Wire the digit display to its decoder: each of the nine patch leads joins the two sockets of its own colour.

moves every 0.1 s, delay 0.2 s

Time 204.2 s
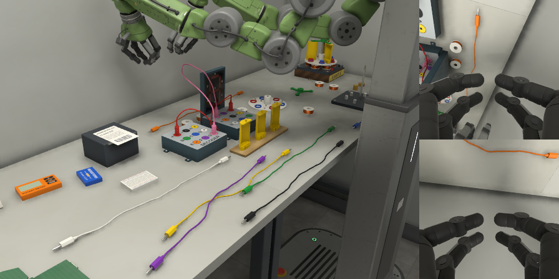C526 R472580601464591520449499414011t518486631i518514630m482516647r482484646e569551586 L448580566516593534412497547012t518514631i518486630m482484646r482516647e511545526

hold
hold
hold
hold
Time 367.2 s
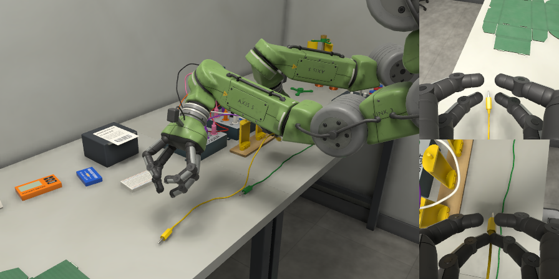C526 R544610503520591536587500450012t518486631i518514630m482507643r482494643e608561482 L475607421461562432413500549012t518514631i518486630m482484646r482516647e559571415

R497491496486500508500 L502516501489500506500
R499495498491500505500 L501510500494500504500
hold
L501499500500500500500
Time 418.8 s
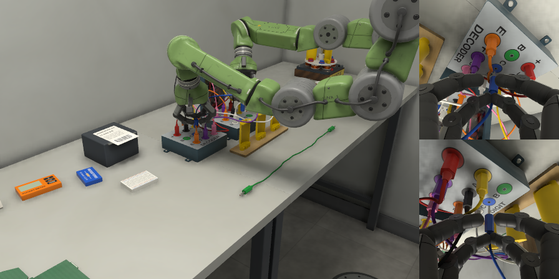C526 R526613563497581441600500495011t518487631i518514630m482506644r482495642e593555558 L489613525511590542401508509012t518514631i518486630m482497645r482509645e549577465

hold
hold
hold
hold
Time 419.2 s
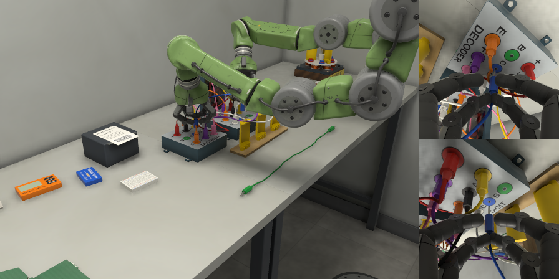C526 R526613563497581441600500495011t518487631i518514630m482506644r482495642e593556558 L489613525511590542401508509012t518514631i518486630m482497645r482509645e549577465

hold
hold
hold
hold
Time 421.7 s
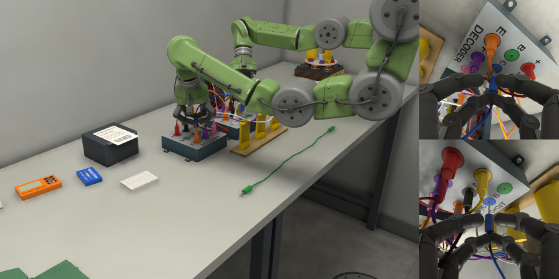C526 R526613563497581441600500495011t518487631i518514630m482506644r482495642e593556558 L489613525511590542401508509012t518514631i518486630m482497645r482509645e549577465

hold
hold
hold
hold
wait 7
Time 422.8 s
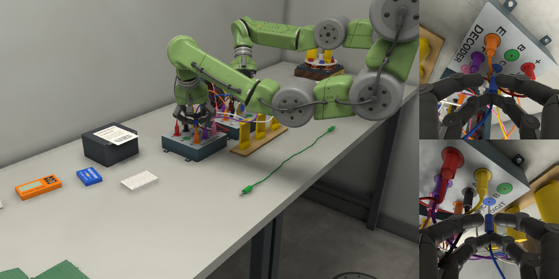C526 R526613563497581441600500495011t518487631i518514630m482506644r482495642e593556558 L489613525511590542401508509012t518514631i518486630m482497645r482509645e549577465

hold
hold
hold
hold
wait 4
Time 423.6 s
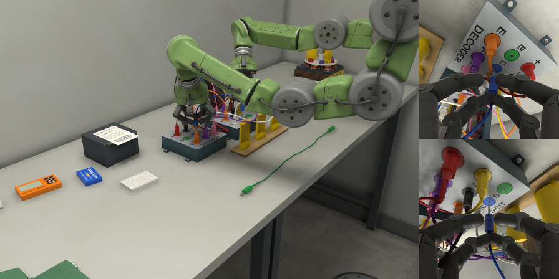C526 R526613563497581441600500495011t518487631i518514630m482506644r482495642e593556558 L489613525511590542401508509012t518514631i518486630m482497645r482509645e549577465

hold
hold
hold
hold
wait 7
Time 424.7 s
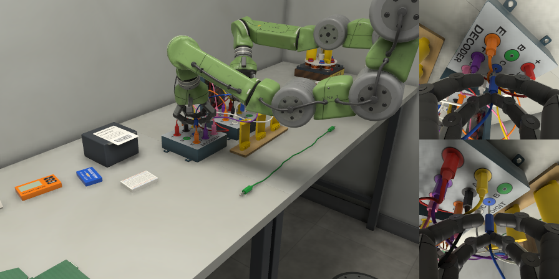C526 R526613563497581441600500495011t518487631i518514630m482506644r482495642e593556558 L489613525511590542401508509012t518514631i518486630m482497645r482509645e549577465

hold
hold
hold
hold
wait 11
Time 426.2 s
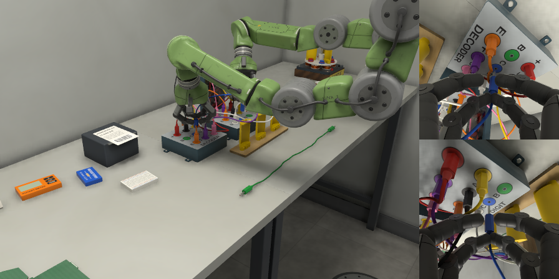C526 R526613563497581441600500495011t518487631i518514630m482506644r482495642e593556558 L489613525511590542401508509012t518514631i518486630m482497645r482509645e549577465

hold
hold
hold
hold
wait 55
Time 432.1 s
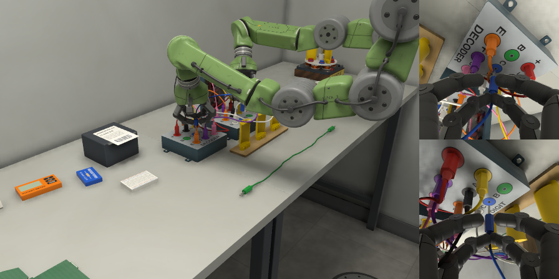C526 R526613563497581441600500495011t518487631i518514630m482506644r482495642e593556558 L489613525511590542401508509012t518514631i518486630m482497645r482509645e549577465

hold
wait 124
R502503499500499500500
R502507498
hold
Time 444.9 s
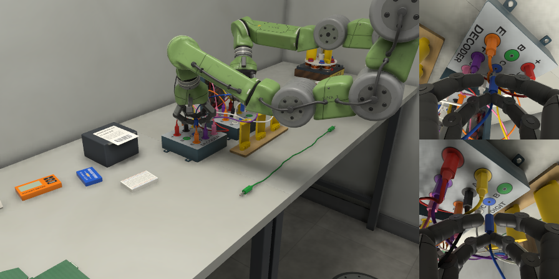C526 R526613563497581441600500495011t518487631i518514630m482506644r482495642e593556558 L489613525511590542401508509012t518514631i518486630m482497645r482509645e549577465

R502502499
R502500499
hold
hold
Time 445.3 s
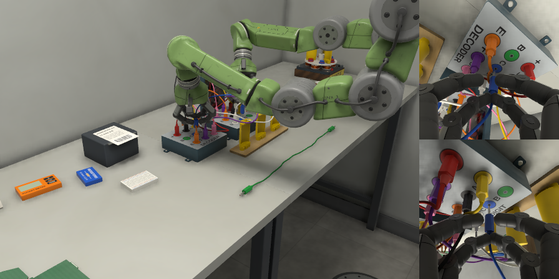C526 R526615563497581441600500496011t518487631i518514630m482506644r482495642e593556558 L489613525511590542401508509012t518514631i518486630m482497645r482509645e549577464

hold
hold
hold
R502499499
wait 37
R502500499 L500500498502501499500
R501501500499500499500 L499501496503501498500
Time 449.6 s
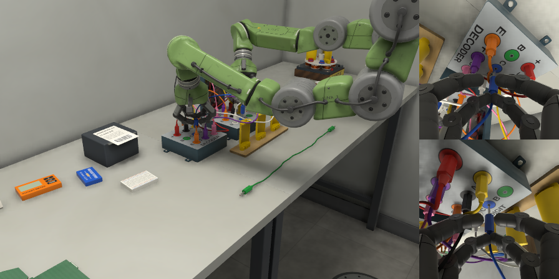C526 R527615563497581441600500496011t518487631i518514630m482506644r482495642e593556558 L489613525511590542401508509012t518514631i518486630m482497645r482509645e549577465

hold
R502500499500501500500
R502501497 L501501501
R502502496 L502502503
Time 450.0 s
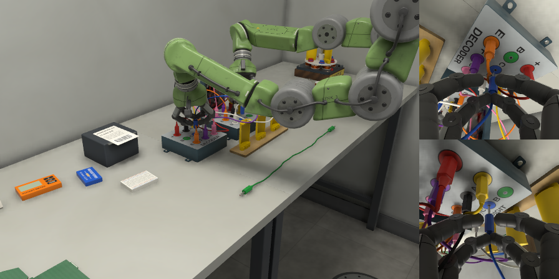C526 R526615563498581441600499496011t518487631i518514630m482506644r482495642e593556558 L489614524514589544401510510012t518514631i518486630m482497645r482509645e548578464

R502503496 L502502502
R502502498 L501502500
hold
R501500500
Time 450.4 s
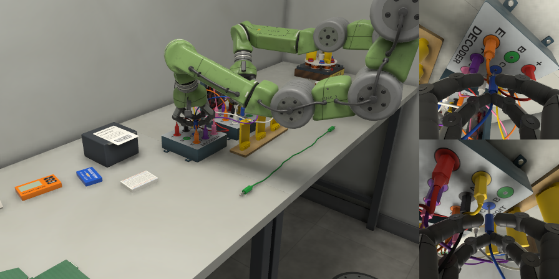C526 R526616562497581441600500495011t518487631i518514630m482506644r482495642e593557557 L489615525513589544401510510012t518514631i518486630m482497645r482509645e548578464

hold
hold
hold
L501500500
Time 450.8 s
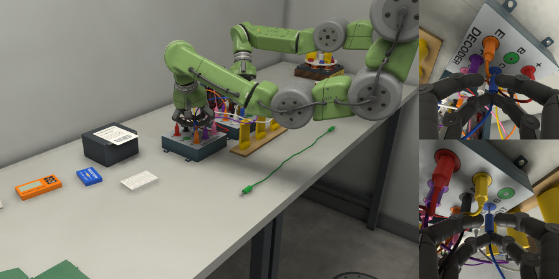C526 R526617562497581441600500495011t518487631i518514630m482506644r482495642e593557558 L489615525513589544401510510012t518514631i518486630m482497645r482509645e548578464

hold
R502502502 L501502499
R502505504 L501505499
R502505503
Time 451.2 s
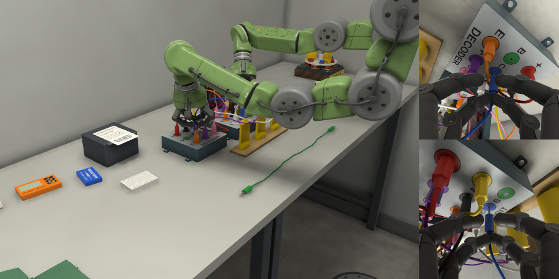C526 R526617562497581441600500495011t518487631i518514630m482506644r482495642e593557558 L489615525513589544401510510012t518514631i518486630m482497645r482509645e548578464

hold
hold
hold
hold
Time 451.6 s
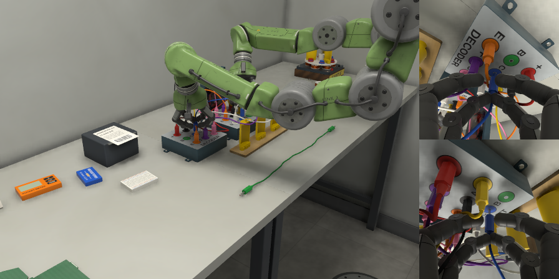C526 R526617563497580441600500495011t518487631i518514630m482506644r482495642e592556559 L489616524513589545401510510012t518514631i518486630m482497645r482509645e548579464

R503506500 L502505500
R503509500 L502508500
R502510499 L502510500
R502509499 L502508500
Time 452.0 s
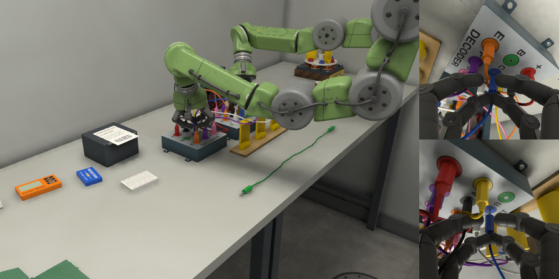C526 R526618563497581441600500495011t518487631i518514630m482506644r482495642e592557559 L489616524513588545401510510012t518514631i518486630m482497645r482509645e548579464

R503511498 L503510499
R504514498 L502513498
R504516498m500482489 L502515498
R503517497 L503517498
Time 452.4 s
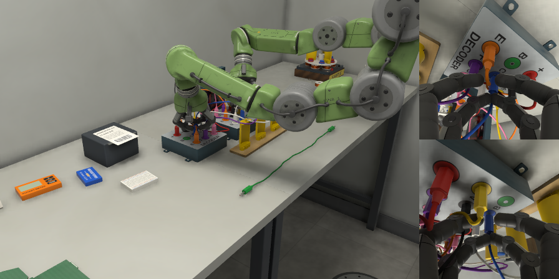C526 R527619563497580440600501495011t518486631i518514630m482506643r482495641e592557559 L489618524512588545401509510012t518514631i518486630m482498645r482509645e549580463

R503517497 L504518498
R504519496 L504521498
R504522496r500508499 L505524498
R504524496e504514495 L505525498
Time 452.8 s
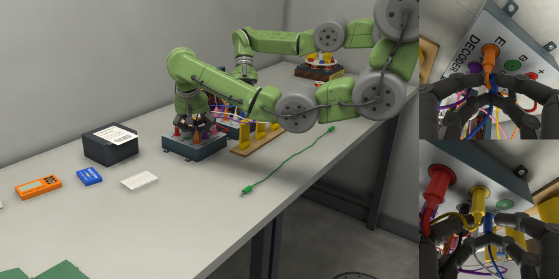C526 R527621563496580440600501495012t518486631i518514630m482505642r482494640e593558559 L489619524512588547401508510012t518514631i518486630m482497645r482508643e549581463

R504524496e504514495 L505523498
R503522497e503512495 L504521498
R502516498502499497500e502507496 L503516499
R500510499e501503497 L501510500
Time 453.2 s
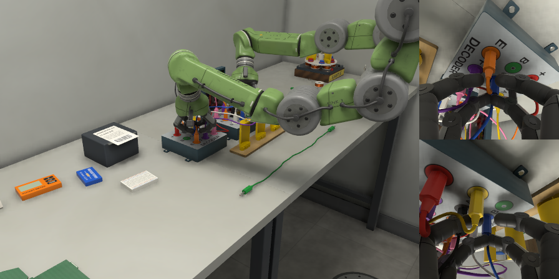C526 R528621563495580440600502495012t518486631i518514630m482504640r482493640e593559559 L490620524511587547401507510012t518514631i518486630m482498644r482509642e550582463

R499504500 L500503501
R498499501 L499498502
R499498500 L500497502m500519490
hold
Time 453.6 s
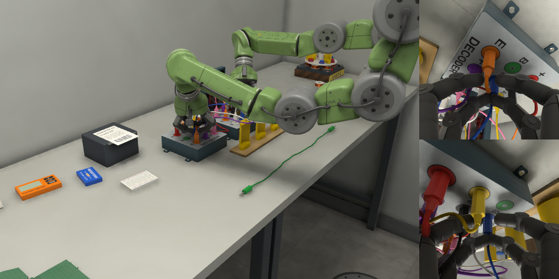C526 R527621563497580440600500495012t518486631i518514630m482504641r482494641e592559559 L489620524513588546401509510012t518514631i518486630m482497645r482508643e549581463

hold
hold
hold
hold
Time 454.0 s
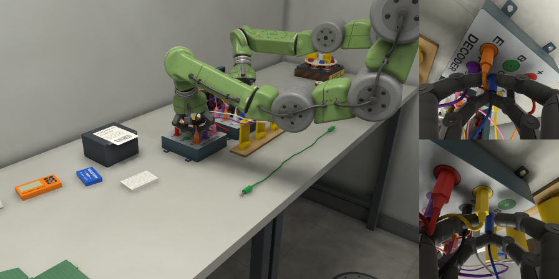C526 R526620564498581441600500496012t518486631i518514630m482505642r482494642e592558559 L489619524513589544401510510012t518514631i518486630m482496646r482508644e549580464

Lm500500498r500506502
Lm500488500r500508502
hold
Lr500506502
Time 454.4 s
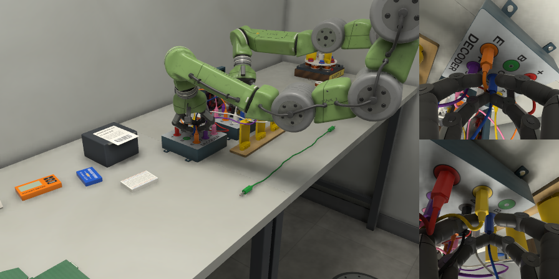C526 R526620564498581441600500496012t518486631i518514630m482505642r482494642e592558559 L489619524513589544401510510012t518514631i518486630m482494646r482510645e549580464

hold
Lm500498500r500505502
Lr500507503
Lr500510504
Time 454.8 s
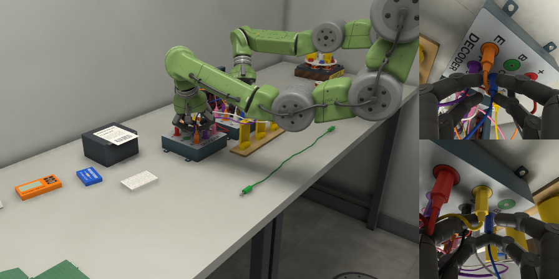C526 R526620564498581441600500496012t518486631i518514630m482505642r482494642e592558559 L489619524513589544401510510012t518514631i518486630m482485646r482514645e549580464

Lr500512504
Lr500512503
Lr500508502
R502500499 Lr500496498
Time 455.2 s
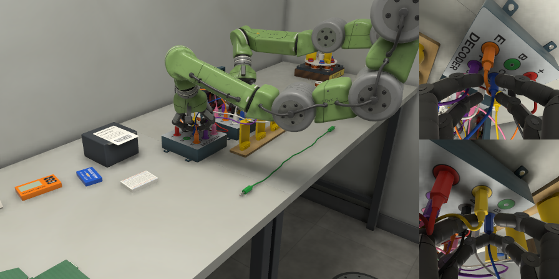C526 R527620564498581441600500496012t518486631i518514630m482505642r482494642e592558559 L489619524513589544401510510012t518514631i518486630m482484646r482521649e549580464

Lr500492498
hold
Lr500496499
Lr500498499
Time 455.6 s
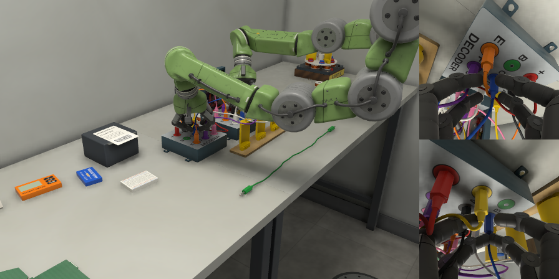C526 R527620563498581441600500496012t518486631i518514630m482505642r482494642e592558559 L489619525513589544401510510012t518514631i518486630m482484646r482519648e549580464

Rm500503502r500491505
Rm500509503r500489505
Rm500510503
Rm500509503r500491503
Rm500507502
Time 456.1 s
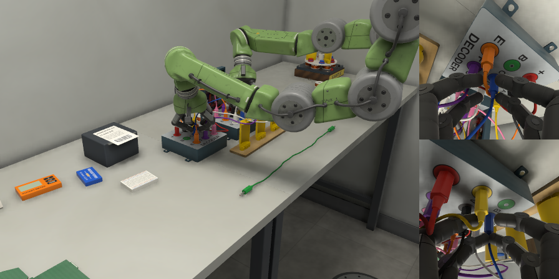C526 R527620564498581441600500496012t518486631i518514630m482507644r482491644e592558559 L489619525513589544401510510012t518514631i518486630m482484646r482517647e549580464

Rm500503501r500499500
hold
hold
hold
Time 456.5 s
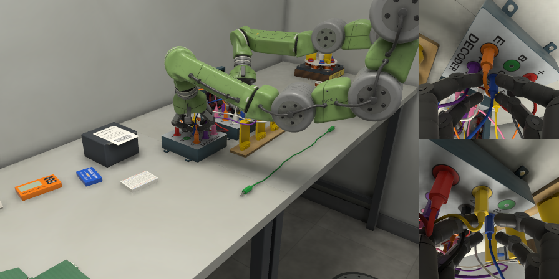C526 R526621563498581441600499496012t518486631i518514630m482517646r482483647e592558559 L489619524513589544401510510012t518514631i518486630m482484646r482517647e549580464

hold
R502494501 L501494498
R502487502501501500500 L500488495498501501500
R502475505503501500500 L498477490496502502500
R503466507504501499500 L498467487495502503500
R505463508505501499500 L498465485494502503500
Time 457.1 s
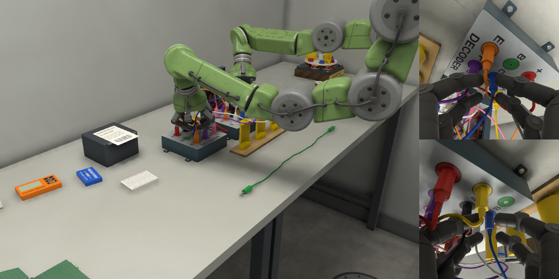C526 R526618564498581442600499495012t518486631i518514630m482517647r482483647e593558559 L488617523513589543401510511012t518514631i518486630m482484646r482517647e548579464

R508468508506501499500 L498469485492503503500
R513476509507501499500 L500476485490504504500
R518485510509501498500 L502484485488505506500
R524493510511502497500 L505493485486506507500
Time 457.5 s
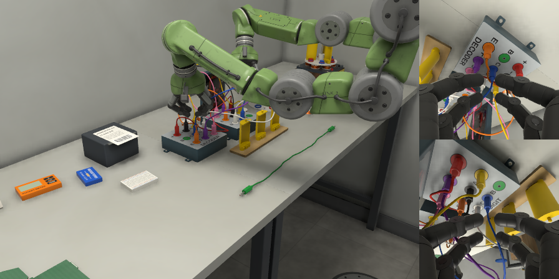C526 R528603568497586449600499493011t518486631i518514630m482517647r482483647e596551557 L487602516510594533401505514012t518514631i518486630m482484646r482517647e547568464

R529499509512503497500 L506498484484506507500
R531502509512503498500 L507501484483506508500
R530503510513502498500 L507501484483507508500
R530503510513502497500 L507501485483507508500
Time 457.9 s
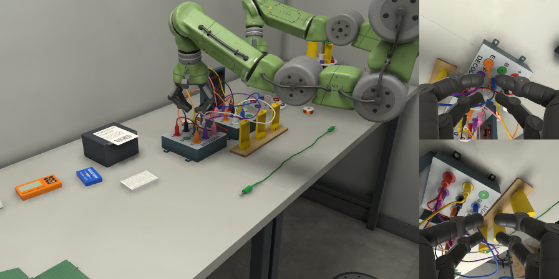C526 R537600573498593462599497489011t518486631i518514630m482517647r482483647e602552553 L488600510503599515402500521012t518514631i518486630m482484646r482517647e550564465

R530503510513503497500 L507502485483506508500
R530503510513503497500 L507503485483506508500
R528503509512502497500 L507502486484506507500
R518502505508501497500 L505501491490504504500
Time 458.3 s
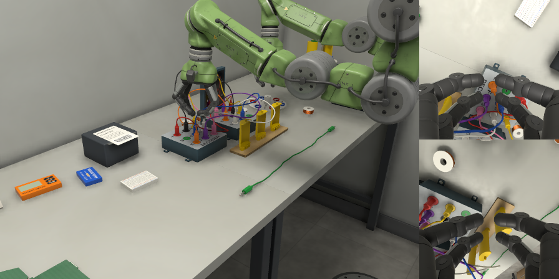C526 R552602578500599483599497483011t518486631i518514630m482517647r482483647e616557545 L490601501489599487406493532012t518514631i518486630m482484646r482517647e558562467

L502500497
hold
hold
hold
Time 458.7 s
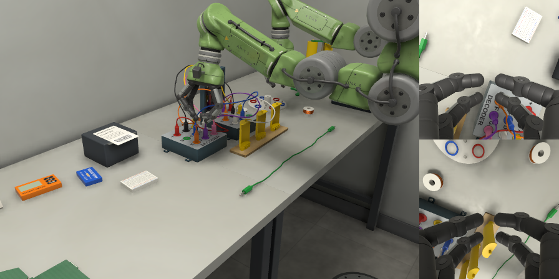C526 R558602580503600492598496481011t518486631i518514630m482517647r482483647e619558543 L491601498483596476408493538012t518514631i518486630m482484646r482517647e560562467

hold
R502497499e499499501 L502496499e500499500
R501491500e499492501 L502490499e499493501
R501484500e499485501 L501484500e499487501
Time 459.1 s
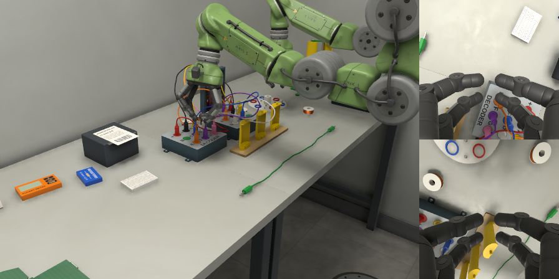C526 R558602580503600492598495481011t518486631i518514630m482517647r482483647e618557543 L491601498483596476408493538012t518514631i518486630m482484646r482517647e560562467

R501482500e499483501 L500482500e499484501
R501487499e499487501 L501487499e500486500
hold
hold
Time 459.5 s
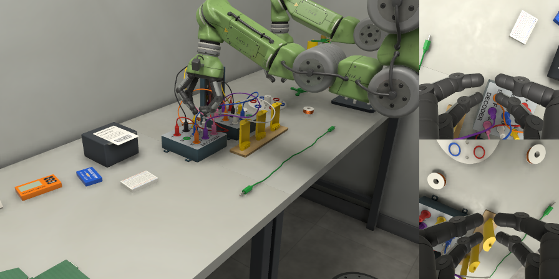C526 R558597580503600492598495481011t518486631i518514630m482517647r482483647e618552543 L491595498483596477408493537012t518514631i518486630m482484646r482517647e560557467

R501500500
hold
hold
R510503498503501500500 L506504494496501502500
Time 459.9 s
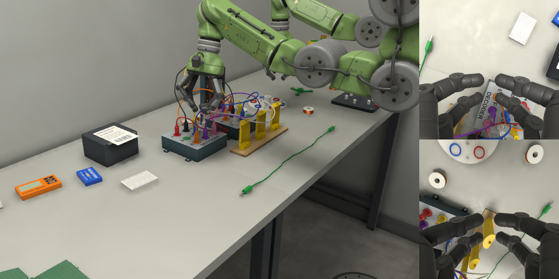C526 R558596580503600492598495482011t518486631i518514630m482517647r482483647e618551543 L491594498483596476408493537012t518514631i518486630m482484646r482517647e560555467

R520507496506501500500 L512511488493503504500
R530512494508502499500 L518517481490505505500
R536514492510502498500e515508490 L521520476487505507500e524528488
R539515492511502498500 L523523475485505507500e526532487
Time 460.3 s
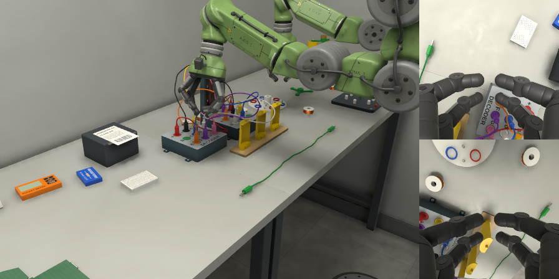C526 R561597580503600497598496480011t518486631i518514630m482517647r482483647e622553540 L493597496480594472409492540012t518514631i518486630m482484646r482517647e564557465

R540515492512503499500 L523523476485506507500
R541512492511503498500 L523518475485506507500
R541505493511502497500 L524513473485505507500
R544498492511503497500 L525507471485505507500
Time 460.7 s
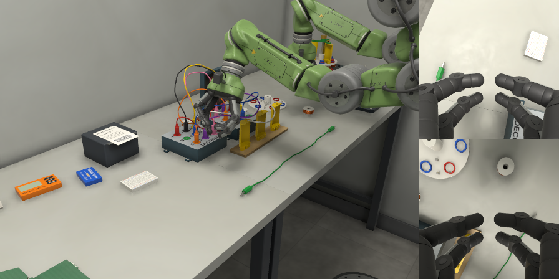C526 R580604576506599514597498475011t518486631i518514630m482517647r482483647e641564527 L503607483466582454414492550012t518514631i518486630m482484646r482517647e579570456

R545493491511503497500 L526503470485505507500
R543490491511503497500 L525501472485505507500
R539490492511503497500 L523503475485505506500
R531492494511503497500 L518508481486505506500
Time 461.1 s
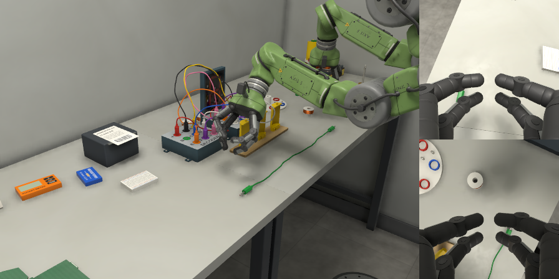C526 R598603573509595530596500472011t518486631i518514630m482517647r482483647e658567517 L513609470453566441419494559012t518514631i518486630m482484646r482517647e590572444

R523494495510502497500e515501495 L513512486487505506500e508511485
R512497498506501497500 L506509493492503504500
L502504498
hold
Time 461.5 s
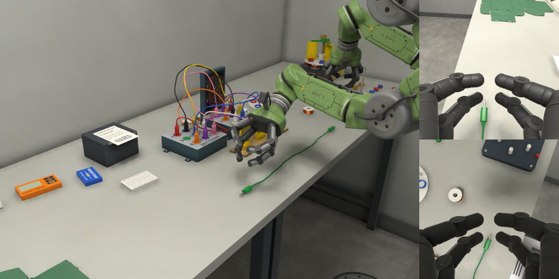C526 R611598571514589544595501469011t518486631i518514630m482517647r482483647e668568512 L520612463443549434424499565012t518514631i518486630m482484646r482517647e594575437

hold
hold
hold
R500500499 L500500500
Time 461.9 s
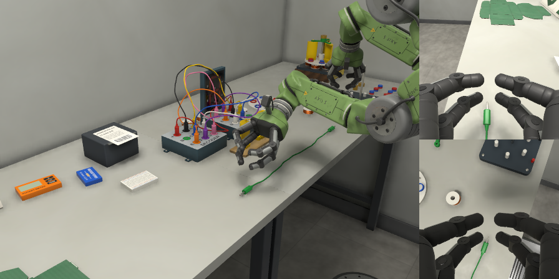C526 R611599571515588544595500468011t518486631i518514630m482517647r482483647e668568512 L520612463442548434424499565012t518514631i518486630m482484646r482517647e594575437

R499500499 L500501500
R499500500
Re494520502
hold
hold
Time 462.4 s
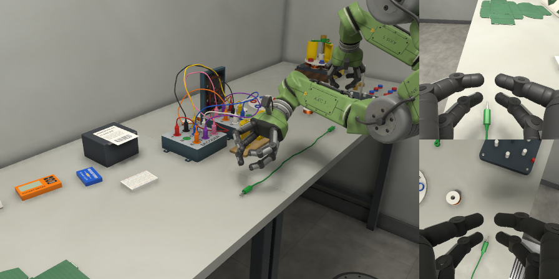C526 R610599571515588544595500468011t518486631i518514630m482517647r482483647e667568513 L520613463443548434424499565012t518514631i518486630m482484646r482517647e593575437

L502506502
L504512505499500500500
L506518507
L508522508500500499500
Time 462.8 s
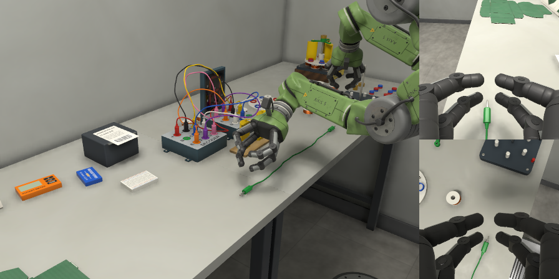C526 R610599571515588544595500468011t518486631i518514630m482517647r482483647e667568513 L521615464443548434424500565012t518514631i518486630m482484646r482517647e593576438

L508522508
L506520507
L505518505
L504515503
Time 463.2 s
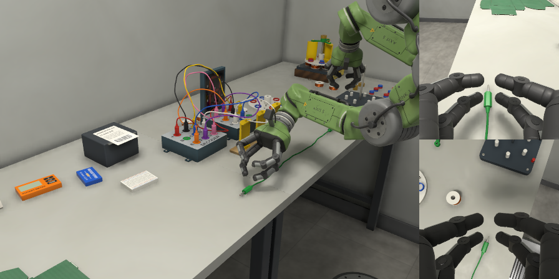C526 R610599571515588544595500468011t518486631i518514630m482517647r482483647e667568513 L524624467443548433424500565012t518514631i518486630m482484646r482517647e592578440

L503513502
L502510502
L501506501
hold
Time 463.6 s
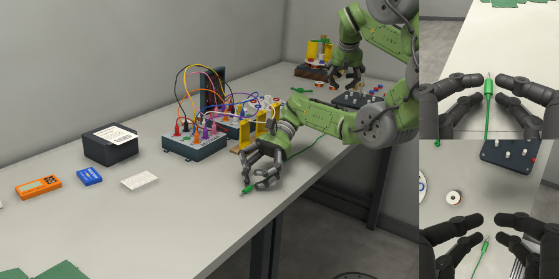C526 R610599571515588544595500468011t518486631i518514630m482517647r482483647e667568513 L525631468443548433424500565012t518514631i518486630m482484646r482517647e591581442

hold
Lm500510499
Lm500517494r500488498
Lr500479492
hold
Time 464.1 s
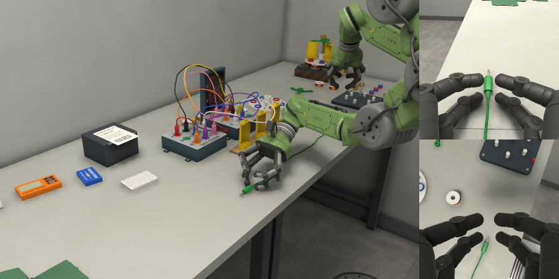C526 R610599571515588544595500468011t518486631i518514630m482517647r482483647e667568513 L525631468443548434424500565012t518514631i518486630m482486646r482516646e591582442

hold
hold
hold
hold
